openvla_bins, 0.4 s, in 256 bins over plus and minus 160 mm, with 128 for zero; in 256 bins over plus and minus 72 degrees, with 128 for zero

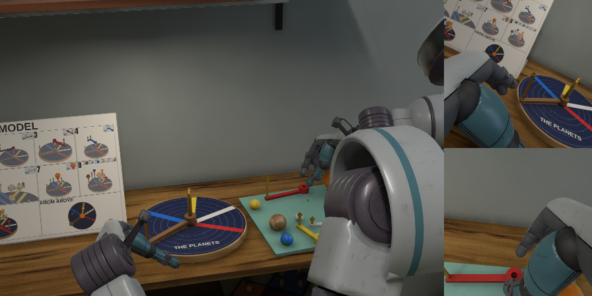R 241 75 1546, -51 82 27, -13 -39 91, 23, tips 21 27 153, 23 88 155, 9 54 93. L -152 207 1158, 53 32 79, 72 32 -61, 119, tips 21 14 152, 30 -130 154, 6 -130 154. Base. Camera 757, -2 -91 -40

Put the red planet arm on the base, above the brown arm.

126 143 135 128 128 128 50 128 128 128 128 128 128 128 128 128 128 128 128 128 128 128 255 128 128 128 128 128 128 128 128 128 128 128 128
